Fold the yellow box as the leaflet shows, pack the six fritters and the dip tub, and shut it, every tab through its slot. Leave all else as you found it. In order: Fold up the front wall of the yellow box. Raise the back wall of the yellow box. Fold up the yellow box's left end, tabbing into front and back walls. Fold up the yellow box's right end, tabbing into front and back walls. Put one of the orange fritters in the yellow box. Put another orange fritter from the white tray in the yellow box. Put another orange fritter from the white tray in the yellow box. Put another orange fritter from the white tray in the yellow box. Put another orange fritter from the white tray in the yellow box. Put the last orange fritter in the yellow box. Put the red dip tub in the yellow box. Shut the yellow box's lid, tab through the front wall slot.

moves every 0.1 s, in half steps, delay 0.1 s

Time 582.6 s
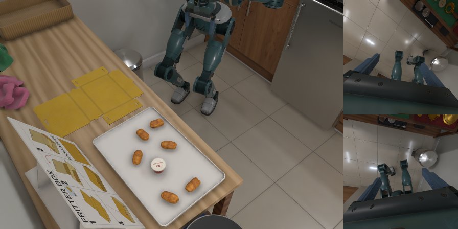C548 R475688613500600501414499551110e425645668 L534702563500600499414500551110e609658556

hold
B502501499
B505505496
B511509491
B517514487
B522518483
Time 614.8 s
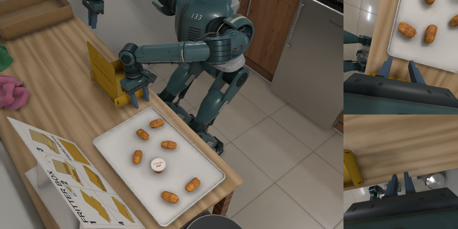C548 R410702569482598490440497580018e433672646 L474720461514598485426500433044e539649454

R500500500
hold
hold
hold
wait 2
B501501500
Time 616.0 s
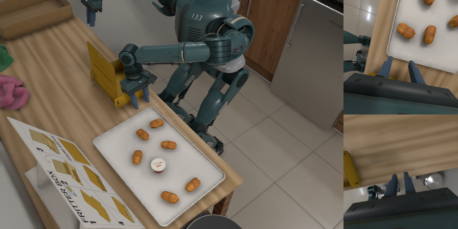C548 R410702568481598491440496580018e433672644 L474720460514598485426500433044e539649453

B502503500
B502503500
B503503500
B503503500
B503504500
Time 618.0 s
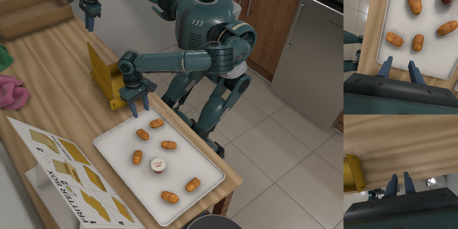C548 R410702558481598491440496580018e433672633 L475720449514598485426500433044e539649442

B503504500
B502503500
B502503500
B502503500
B502502500
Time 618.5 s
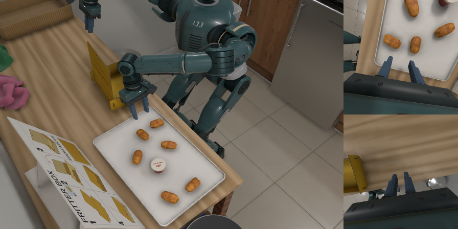C548 R410702555481598491440496580018e433672631 L475720447514598485426500433044e539649440

B502502500
B501502500
B501502500
hold
B501501500
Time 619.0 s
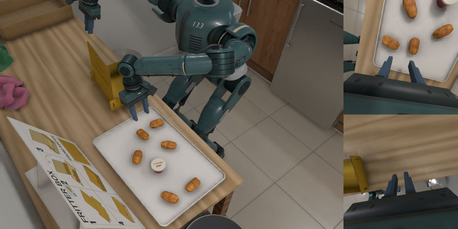C548 R410702554481598491440496580018e433672630 L475720446514598485426500433044e539649439

hold
hold
B501501500
B505506500
B510514500
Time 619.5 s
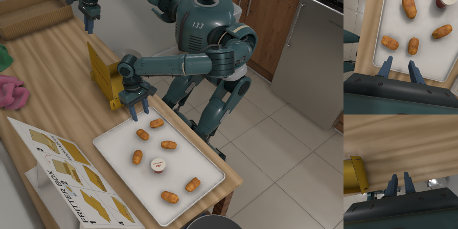C548 R410702552481598490440496580018e433672628 L474720444514598484426500433044e539649437

B514520500
B515522500
B512517500
hold
hold
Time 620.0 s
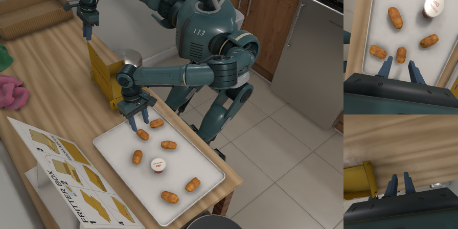C548 R411702541481598491440496580018e433672617 L475720433514598485426500433044e539649426

hold
hold
hold
hold
L505528491500492500500
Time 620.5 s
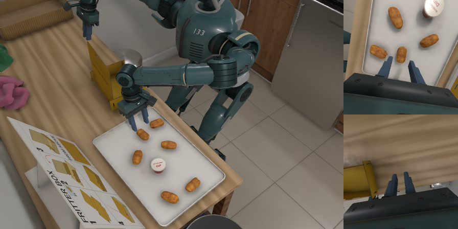C548 R411702542481598491440496580018e433672618 L475720434513598485426500432044e539649427

L511554483500484500500
L511558483500488500500
L507546490500496500482
L504524496
L501508499
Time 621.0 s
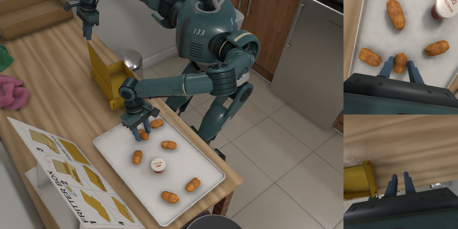C548 R411702542481598491440496580018e433672618 L477732430515598486431500427031e539655424

hold
L503498503
L503472503
L500444508500506500500
L496434537500530500500
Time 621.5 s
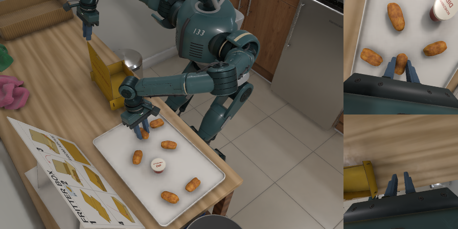C548 R411702542481598491440496580018e433672618 L477726431514598486430500428026e540652424

L493440570500556500500e497462521
L488456587500570500500e488466525
L482470596500576500500
L473478597500576500500
L459482601500576500500
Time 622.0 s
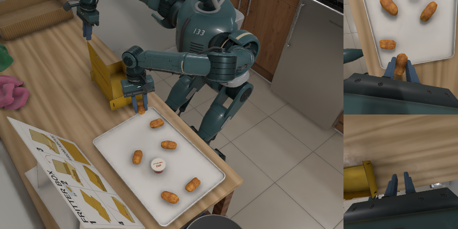C548 R411702542481598491440496580018e433672618 L472714457501598479400500493026e536645431

L439490604501574499500
L423498603501570499500e424504555
L419502602501568501500e423508562
L416502602501566501500
L413502602501566501500
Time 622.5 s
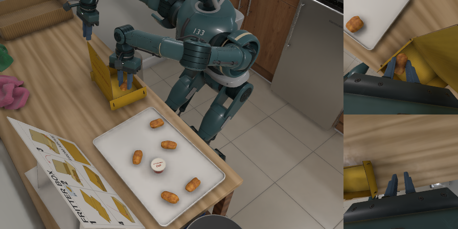C548 R411702542481598491440496580018e433672618 L453713483490598482414500551026e516647446

L415504601501566501500
L423510592501560501500
L436516577501550501500
L463512542500528503500
L486504512
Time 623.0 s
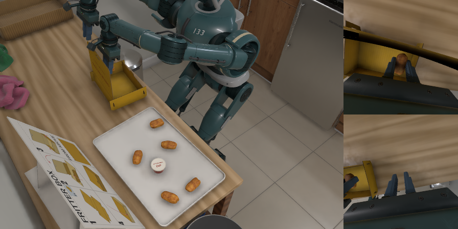C548 R410702542481598491440496580018e433672618 L435716506483598489448500585026e502655463

L497498497500500500500
L500500497500500500500
L500500500
hold
L499506499
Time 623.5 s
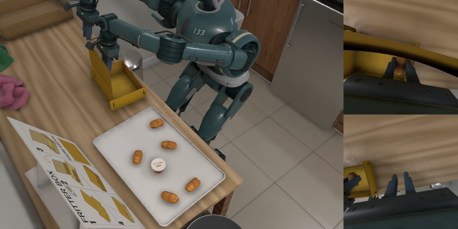C548 R411702542481598491440496580018e433672618 L435716506482598489448500585026e502655463

L496538496
L491572495
L491572495e489530500
L493552496e493520502
L496530496
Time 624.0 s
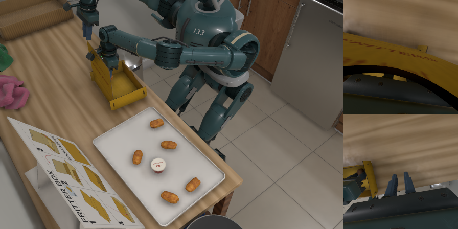C548 R410702542481598491440496580018e433672618 L433730504482598489448500585026e499662463

L497516497500500500510
L499508499
hold
L501500501
L503490503
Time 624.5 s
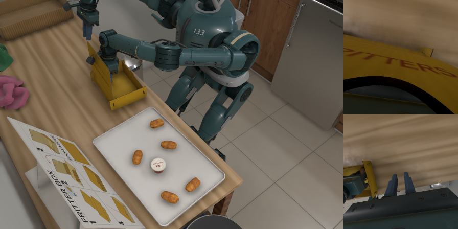C548 R410702542481598491440496580018e433672618 L433732504482598489448500585036e499663463

L507450504
L514412502500500500508
L533412482
L554432457
L569464431
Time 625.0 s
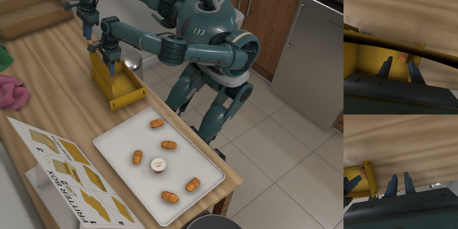C548 R410702542481598490440496580018e433672618 L440714500482598489448500585044e506653456

L582488415
L586500408500502500500e584484409
L587502406
L587504406
L587508406
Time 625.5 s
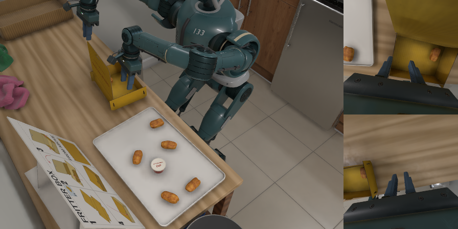C548 R411702542481598490440496580018e433672618 L465713473481598489449499586044e530650432

L588510407e608514436
L588512407500502497500e614518445
L587516409e617528453
L583520413e613536463
L561524434e584534477
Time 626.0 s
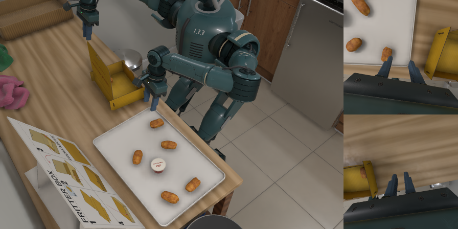C548 R411702542481598491440496580018e433672618 L488717449481598490450499586044e561657417

L534528460e546524488
L512520484
L503506494
hold
hold
L490528499500506500500
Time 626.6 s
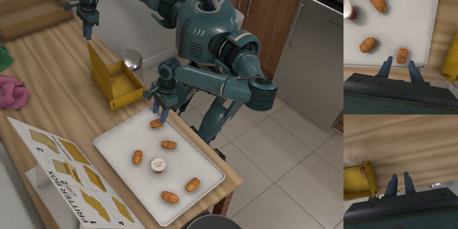C548 R411702542481598491440496580018e433672618 L491720445482598490450500587044e567660415

L483556498500512500500
L484560496
L490546496500504500483
L496524499
hold
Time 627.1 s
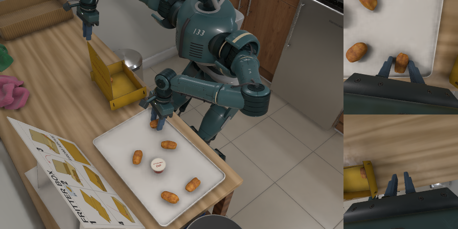C548 R411702542481598491440496580018e433672618 L488731444482598491455500590034e563665414

hold
L501500499
L500474500
L495444506
L475432539499498501500e467456515
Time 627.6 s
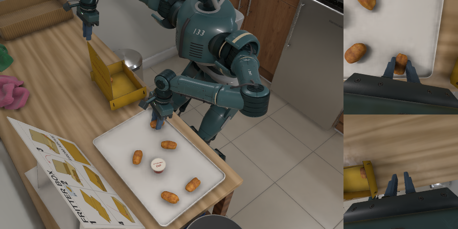C548 R410702542481598491440496580018e433672618 L488728445482598491455500589027e564663415

L452438575e426446527
L439454596500496500500e401450539
L432466603e393460548
L431476607500496500500e392468558
L431486610500496500500e394474568
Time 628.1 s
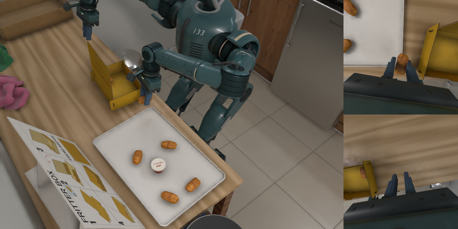C548 R411702542481598491440496580018e433672618 L471714470482598490452500588027e537651427

L431494607501496501500e398484575
L431498607e406492581
L429502609501498501500e411500590
L431504607500496500500e417508595
L437510597e431514589
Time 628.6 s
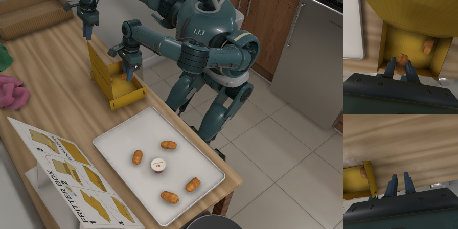C548 R410702542481598491440496580018e433672618 L452713501483598489449501586027e511649451

L448516580501498501500e448516577
L469512545
hold
L499500499
hold
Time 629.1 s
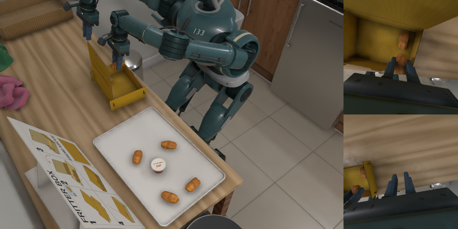C548 R411702542481598491440496580018e433672618 L445716512483598489448500585027e504651462

L500506500
L500538497
L500570497
L500572500
L499554501
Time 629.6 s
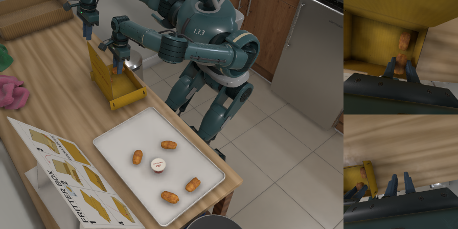C548 R410702542481598491440496580018e433672618 L445726512482598490448500586027e502656461

L500532500
L500516500499500501510
L500508500
L500502500500500500500
L500502500
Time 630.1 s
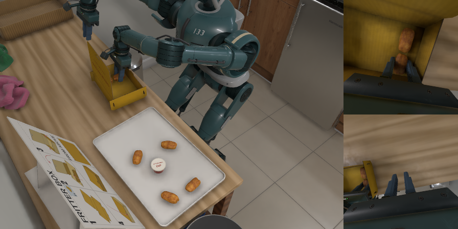C548 R411702542481598491440496580018e433672618 L445732512482598489448500586037e501659461

hold
L500498500
L500488500
L500450500
L503414494500500500507
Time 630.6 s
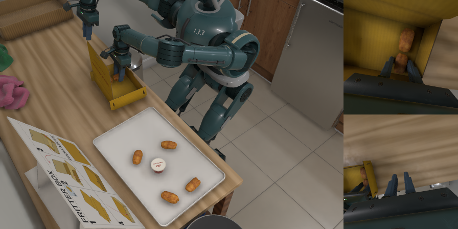C548 R410702542481598491440496580018e433672618 L445728512482598489448500586037e502657461

L517412472500502500500
L535432445500506500500
L551462419500510500500e561474423
L561490401501512499500e573488409
L565502394501512499500
